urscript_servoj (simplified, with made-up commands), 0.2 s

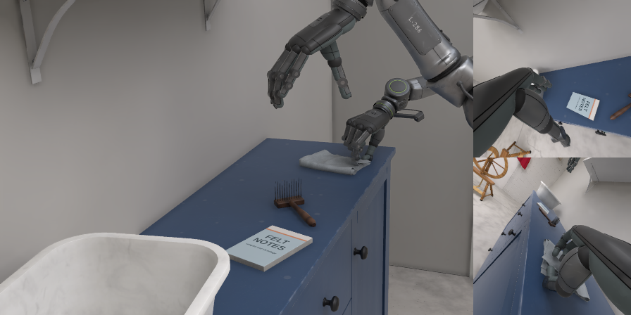R joints -19 41 99 94 -35 -76, 443 -451 11, 40 13 -91, 69 61 39, 13, tips 21 34 128, 21 78 130, 7 52 88, -12 48 78, -26 47 71. L joints 49 -14 98 -18 -108 11, 709 26 330, 0 0 -100, -100 0 0, 114, tips 18 13 147, 25 -124 148, 5 -124 149, -15 -125 145, -33 -123 122. Torso joints 848. Camera 1033 1193 608, -14 -94 -31, -98 17 -6
right: servoj([-0.3234, 0.7106, 1.7292, 1.6421, -0.6118, -1.3273])
right: rq_move(225)
right: set_thumb([0.021, 0.034, 0.128])
right: set_index([0.021, 0.078, 0.130])
right: set_middle([0.007, 0.052, 0.088])
right: set_ring([-0.012, 0.048, 0.078])
right: set_little([-0.026, 0.047, 0.071])
left: servoj([0.8603, -0.2443, 1.7023, -0.3118, -1.8823, 0.1888])
left: rq_move(0)
left: set_thumb([0.018, 0.013, 0.147])
left: set_index([0.025, -0.124, 0.148])
left: set_middle([0.005, -0.124, 0.149])
left: set_ring([-0.015, -0.125, 0.145])
left: set_little([-0.033, -0.123, 0.122])
set_torso([0.848])

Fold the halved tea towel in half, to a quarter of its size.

right: servoj([-0.3203, 0.7064, 1.7254, 1.6402, -0.6145, -1.3292])
right: rq_move(233)
right: set_thumb([0.021, 0.037, 0.128])
right: set_index([0.021, 0.075, 0.130])
right: set_little([-0.025, 0.047, 0.070])
